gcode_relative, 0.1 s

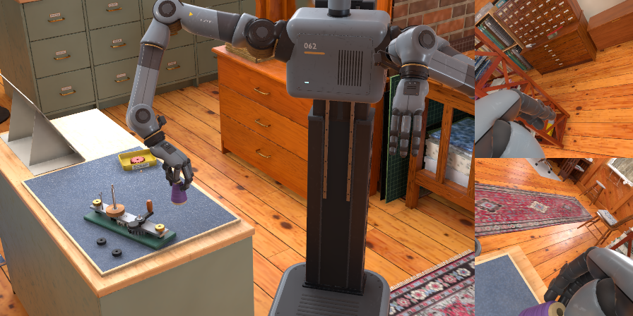R 389 -407 148, 0 -1 -100, 27 96 -1, 25, tips 17 25 123, 25 66 124, 6 68 125, -13 42 57. L 558 215 433, 0 1 -100, -100 1 0, 96, tips 17 13 122, 29 -106 123, 6 -107 125, -18 -107 121. Base. Camera 1977 252 1094, -85 -26 -45, -27 96 -3

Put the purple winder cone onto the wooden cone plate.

T1 G91 G1 X5.3 Y-19.5 Z12.0 A0.1 B-0.2 C-3.1 S10.8
